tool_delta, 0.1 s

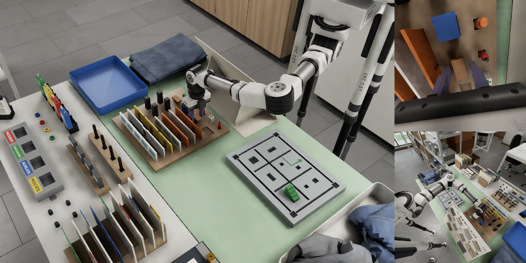R -2 1098 1166, 0 100 1, 80 0 59, 41. Base. Camera 1138, 0 71 70, 100 0 0

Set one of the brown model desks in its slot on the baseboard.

R500500503500500500500 B500500500
